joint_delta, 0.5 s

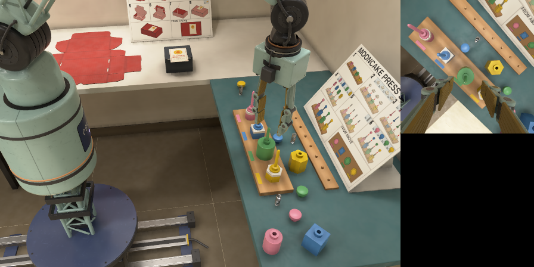R joints 16 37 109 0 33 -53, 732 -202 967, 1 -1 -100, 61 -79 1, 69. Torso joints 156. Base. Camera 417 -946 1627, 10 73 -67, 99 -14 0

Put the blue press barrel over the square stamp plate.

R579515447500545421495 B500500500
